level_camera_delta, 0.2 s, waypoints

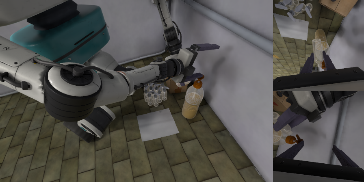R 252 387 454, 85 31 42, 27 -95 14, 128. L 194 541 491, 27 83 -49, 85 3 52, 37. Camera 833, -11 76 64, 99 15 0

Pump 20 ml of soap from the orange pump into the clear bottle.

R500502500 L502500499500500500496
